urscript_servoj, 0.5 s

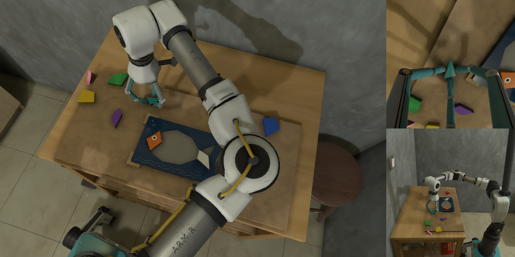R joints 105 24 -86 81 -88 95 49, 608 -11 29, 0 0 -100, -99 -16 0, 26, tips 0 -21 199, 16 9 199, -16 9 199. Torso joints 198. Base. Camera 292 -288 734, 37 15 -92, 44 -90 3
servoj([1.8323, 0.4136, -1.5059, 1.4206, -1.5344, 1.6656, 0.8483])
rq_move(217)
set_thumb([0.000, -0.021, 0.199])
set_index([0.016, 0.009, 0.199])
set_middle([-0.016, 0.009, 0.199])
set_torso([0.198])
set_base([0.000, 0.000, 0.0000])

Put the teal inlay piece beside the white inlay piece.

servoj([1.8304, 0.4140, -1.5067, 1.4213, -1.5355, 1.6639, 0.8482])
rq_move(227)
set_thumb([0.000, -0.017, 0.199])
set_index([0.015, 0.009, 0.199])
set_middle([-0.011, 0.006, 0.199])
set_base([0.000, 0.000, -0.0001])
